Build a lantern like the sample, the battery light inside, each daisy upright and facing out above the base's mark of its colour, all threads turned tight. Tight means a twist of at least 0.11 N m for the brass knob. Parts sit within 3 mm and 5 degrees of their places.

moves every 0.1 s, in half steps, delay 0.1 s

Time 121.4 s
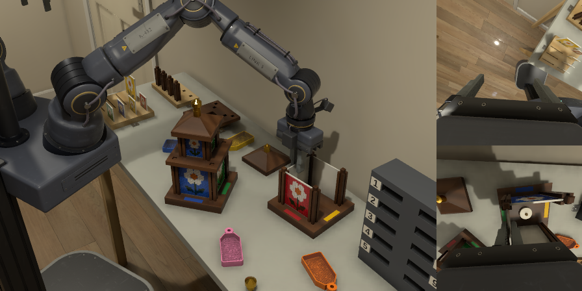C534 R541697514500600500564500423016e481599546 L339641678500600500582500443110e309561609

hold
hold
R498476499
R495452502
R482432518501506498500
R462430539500514500510
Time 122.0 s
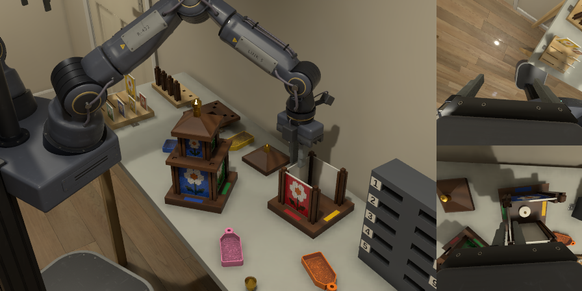C534 R540691514500600500564500423016e479596546 L339641678500600500582500443110e309561609

R437452569500522500500e437444551
R415480593500530500500e426450568
R405498604500536500500e420458571
R403498605500538500500e416462567
R403498605500536500500e414470566
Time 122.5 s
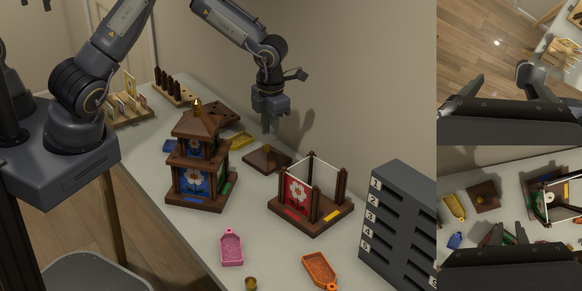C534 R522683535501600500543499410026e463582558 L339641678500600500582500443110e309561609

R405498604499534502500e412478565
R404500606501536503500e409488563
R405500604502536501500e404494558
R405500604500536500500e398500557
R405498604500536500500e393506555
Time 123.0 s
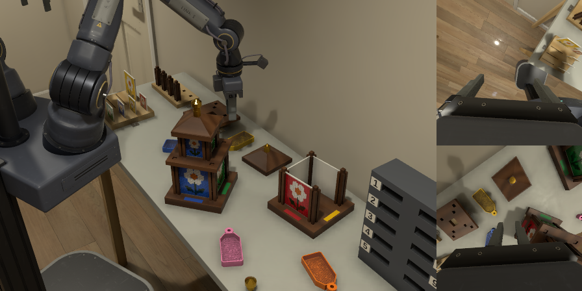C534 R498683562501600500512500401026e439577574 L339641678500600500582500443110e309561609

R405500604502536501500e394514548
R404500606502536501500e390520542
R405500604501536503500e391524536
R405500604501536503500e392530530
R405500604502536501500
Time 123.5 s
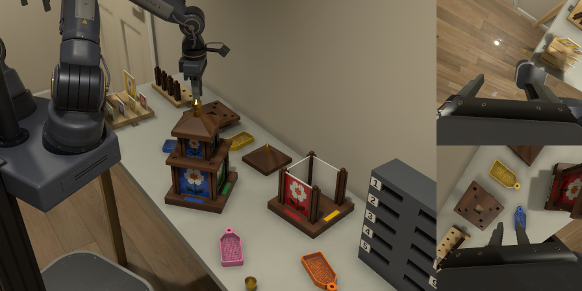C534 R473683589500600499480499402026e411581586 L339641678500600500582500443110e309561609

R408500603500536500500
R405498604500536500500e407540510
R405498604502538501500e414546509
R405500604502538501500e425546506
R409500601502536501500e439544504
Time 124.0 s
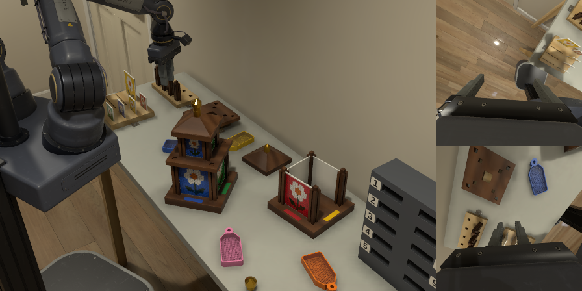C534 R449683616501600499450500413026e385590590 L338641678500600500582500443110e309561609

R408500603502536501500e446546504
R409498601502536501500e457544505
R408500603502538501500e468548510
R406500602502536501500e477548513
R416510592502534501500e487546516
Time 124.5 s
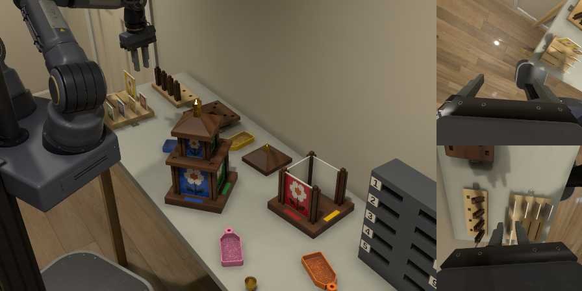C534 R425683643500600499426500433026e372602591 L338641678500600500582500443110e309561609

R431518577502528501500e497544519
R461532545502518501500
R484540519
R498536504
R501526498
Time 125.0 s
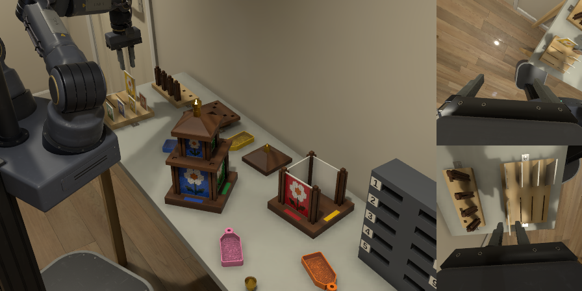C534 R413691657500600499416500446026e370613595 L338641678500600500582500443110e309561609

R502514496
R502504496500502500500
hold
hold
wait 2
R504500497
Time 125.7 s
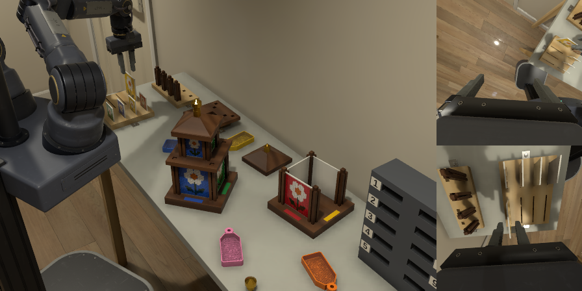C534 R413693657500600499415500447026e370614595 L338641678500600500582500443110e309561609

R505500496
hold
hold
hold
R499514497
R500528496502498501500
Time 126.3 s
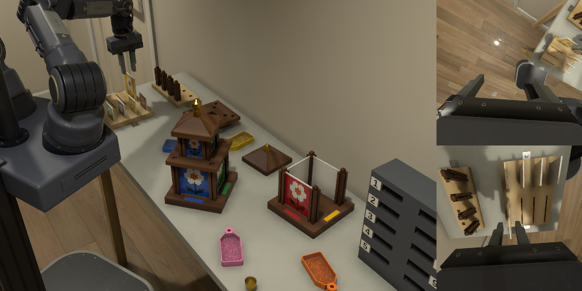C534 R413693657500600500415500447026e370614595 L338641678500600500582500443110e309561609

R502536496
R501532498e497522505
R501518498
hold
R501498498
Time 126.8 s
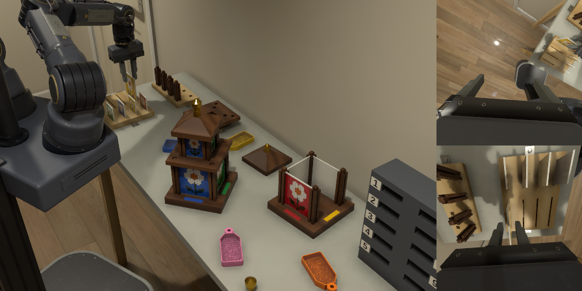C534 R414701657500600500416500446026e370618596 L338641678500600500582500443110e309561609

R499498497500500500474
hold
hold
hold
hold
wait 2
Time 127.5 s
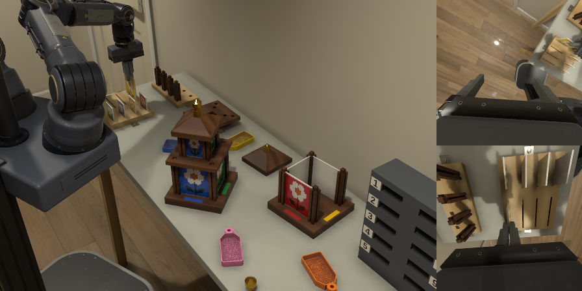C534 R413701657499600500416499446002e370618596 L338641678500600500582500443110e309561609

hold
R503478499
R504452497
R509418491502498496500
R520398479502494496500e498446478
R540396453500486500500e502438474
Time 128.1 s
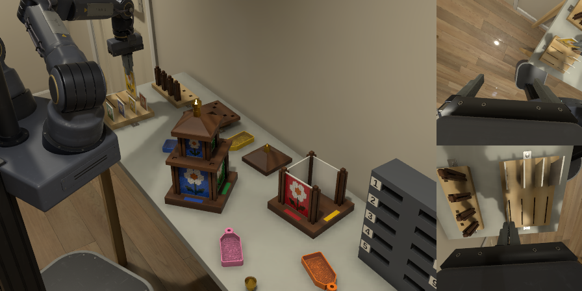C534 R414690656500600500416501445002e370610593 L338641678500600500582500443110e309561609

R559410429499480502500e509434473
R578442410499474502500e517438475
R588466399500470500500e523444478
R595480391500468500500e532448483
R591484394498468499500
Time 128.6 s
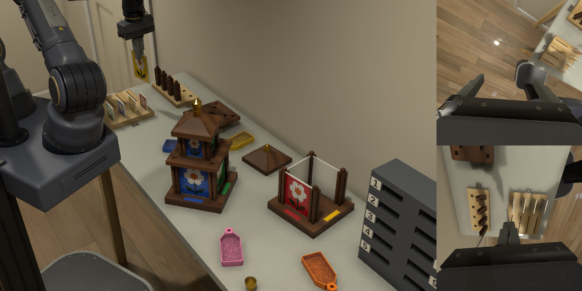C534 R432673636499600501429500429002e374594587 L338641678500600500582500443110e309561609

R592488392498468499500
R595486391498468499500e557452487
R594486393500470500500e563456488
R595486391501468498500e570456487
R594486393500468500500
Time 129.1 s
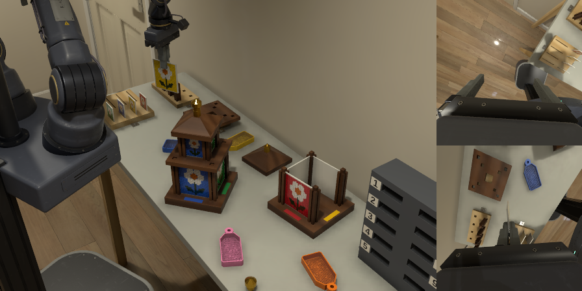C534 R455670609499600501451500413002e389581583 L338641678500600500582500443110e309561609

R595486391498468499500
R595486391498468499500
R593486395499468497500e588468469
R594486393501468498500e594474468
R594486393500468500500
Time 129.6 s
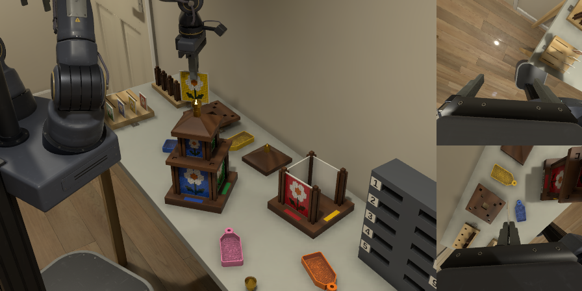C534 R477667585500600500475500403002e408573577 L338641678500600500582500443110e309561609

R594486393500468500500
R593486395498468499500
R593486395499468497500e591496450
R590486396501468498500e588504451
R591486394500468500500
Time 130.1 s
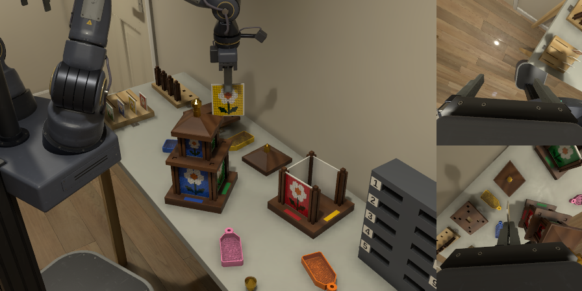C534 R501663558499600500503500400002e432568565 L339641678500600500582500443110e309561609

R592484392500468500500
R590486396501470498500
R594486393499470497500e586532452
R594486393498468499500e588544456
R590486396500468500500e586552452
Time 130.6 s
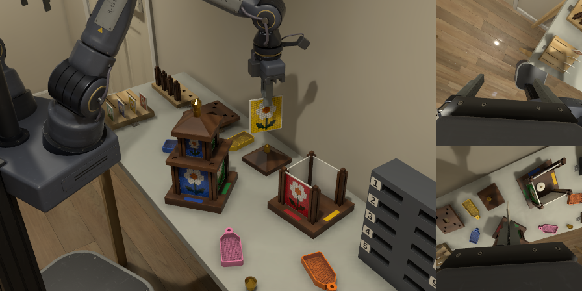C534 R527660529499600500534500406002e460575549 L339641678500600500582500443110e309561609

R588486395501470498500e584558442
R589488393501470498500e584570433
R587488399499470497500
R581492405499472497500
R560512428501480498500
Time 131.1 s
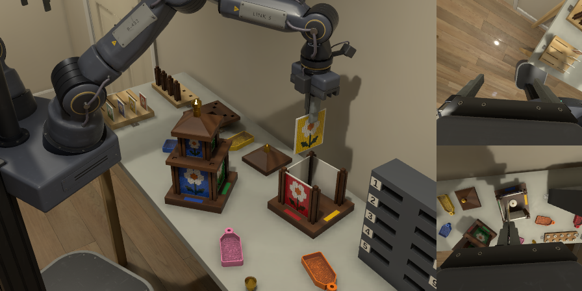C534 R550657503499600500558500419002e480593531 L339641678500600500582500443110e309561609

R539534451500486500500
R517540480
R505534494
R497526501
R496522500
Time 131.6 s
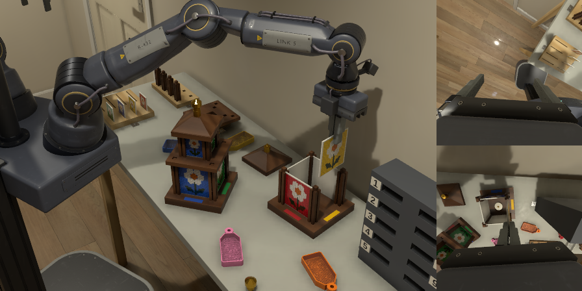C534 R558664494499600500565501424002e486602524 L339641678500600500582500443110e309561609

R496514498
hold
R498498499
hold
hold
hold
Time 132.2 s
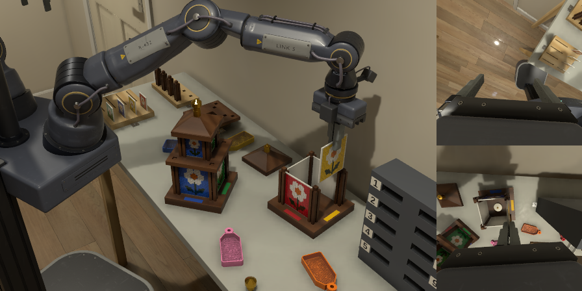C534 R558667494499600500565500424002e486603525 L339641678500600500582500443110e309561609

R496496500
R493496501
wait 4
R497498501
hold
hold
hold
R498498499
R499500502
